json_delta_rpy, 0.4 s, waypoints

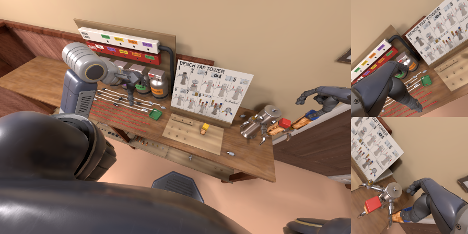R 545 -384 1121, 0 1 -100, 93 37 0, 52, tips 16 11 125, 23 79 126, 7 78 125, -10 40 65, -22 40 59. L 381 295 1131, 0 0 -100, -100 0 0, 96, tips 15 12 123, 21 -106 124, 4 -106 125, -13 -107 122, -28 -104 102. Base. Camera 97 23 1506, 50 18 -85, 33 -94 0

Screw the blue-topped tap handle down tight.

{"right": {"position": {"x": 25.6, "y": -17.9, "z": 0.0}, "rotation": {"roll": 0.3, "pitch": -0.8, "yaw": 0.0}, "grip": 0.47, "thumb": {"thumb_x": -1.1, "thumb_y": 6.4, "thumb_z": -1.0}, "index": {"index_x": 0.8, "index_y": 0.7, "index_z": -0.8}, "middle": {"middle_x": 0.0, "middle_y": 0.1, "middle_z": 0.0}, "ring": {"ring_x": 0.0, "ring_y": 0.0, "ring_z": -0.5}, "little": {"little_x": 0.0, "little_y": -1.0, "little_z": 0.8}}, "left": {"position": {"x": 0.4, "y": -0.2, "z": -0.1}}, "base": {"forward": 0.1, "left": -0.5, "turn_left": 0.0}}
